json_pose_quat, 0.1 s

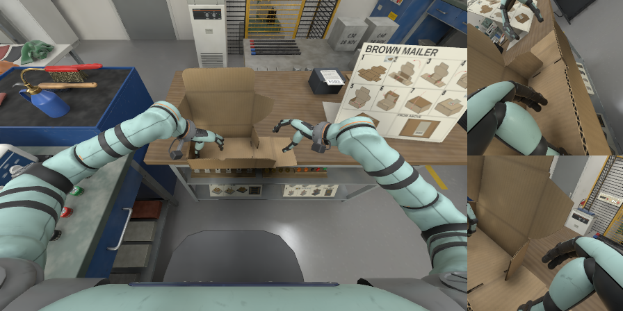R 455 -157 944, 3 50 -87, 93 30 20, 63, tips 12 2 105, 18 77 105, 4 77 105. L 438 84 899, -1 1 -100, -42 91 2, 73, tips 13 3 104, 18 -81 105, 3 -82 105. Base. Head 0 50. Camera 134 -1 1354, 53 0 -85, 0 -100 0
{"right": {"position": [0.455, -0.157, 0.944], "rotation": [0.133, -0.550, -0.795, -0.220], "gripper": 0.063, "thumb": [0.012, 0.002, 0.105], "index": [0.018, 0.077, 0.105], "middle": [0.004, 0.077, 0.105]}, "left": {"position": [0.438, 0.084, 0.899], "rotation": [0.006, 0.216, -0.976, -0.007], "gripper": 0.073, "thumb": [0.013, 0.003, 0.104], "index": [0.018, -0.081, 0.105], "middle": [0.003, -0.082, 0.105]}, "base": [0.000, 0.000, 0.000], "head": [0.000, 0.880]}

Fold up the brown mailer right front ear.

{"right": {"position": [0.457, -0.159, 0.940], "rotation": [0.171, -0.598, -0.744, -0.242], "gripper": 0.067, "thumb": [0.012, -0.001, 0.105], "index": [0.018, 0.078, 0.105], "middle": [0.004, 0.079, 0.105]}, "left": {"position": [0.438, 0.083, 0.873], "rotation": [0.002, 0.216, -0.976, -0.006], "gripper": 0.072, "thumb": [0.012, 0.003, 0.104], "index": [0.018, -0.082, 0.105]}}
